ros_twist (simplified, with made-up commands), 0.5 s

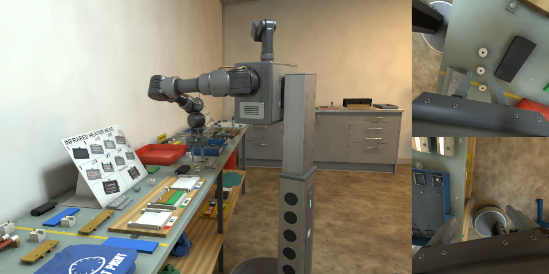R 411 -443 148, 0 0 -100, -75 -66 0, 110. L 390 119 64, 0 0 -100, 87 49 0, 38. Base. Camera -497 1322 461, 56 -81 -18, -83 -56 -2

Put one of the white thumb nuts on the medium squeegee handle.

right_twist: {linear: {x: 0.000, y: 0.000, z: 0.000}, angular: {x: 0.00, y: 0.00, z: 0.00}}
right_gripper: {position: 0.110}
left_twist: {linear: {x: 0.002, y: 0.003, z: -0.055}, angular: {x: 0.00, y: 0.00, z: 0.00}}
left_gripper: {position: 0.038}
cmd_vel: {linear: {x: 0.000, y: 0.000}, angular: {z: 0.000}}
